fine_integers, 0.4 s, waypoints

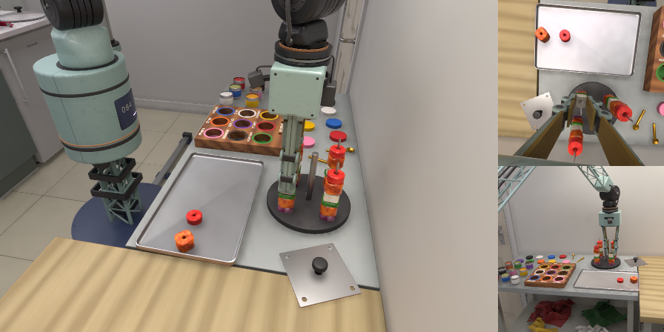R 760 -462 964, 0 0 -100, 8 100 0, 28. Camera 768 -981 1365, -14 79 -59, 98 18 1
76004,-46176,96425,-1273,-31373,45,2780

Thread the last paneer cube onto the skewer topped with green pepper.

76002,-46182,96178,-1274,-31384,60,4204
